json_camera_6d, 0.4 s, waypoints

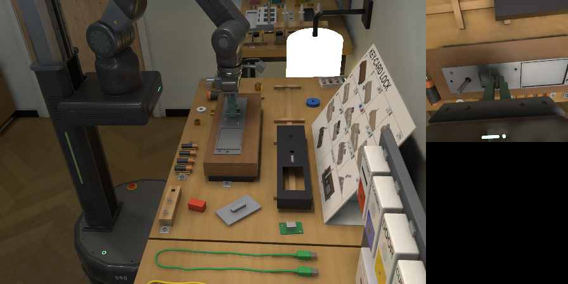R 58 -92 1248, 8 82 56, -12 57 -81, 10. Camera 721, -8 -82 -56
{"arm": {"position": [0.058, -0.092, 1.248], "rotation": [0.990, 0.007, -0.143, -0.121, 0.567, -0.814], "gripper": 0.010}}

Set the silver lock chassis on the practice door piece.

{"arm": {"position": [0.058, -0.092, 1.248], "rotation": [0.990, 0.008, -0.142, -0.122, 0.567, -0.815], "gripper": 0.021}}
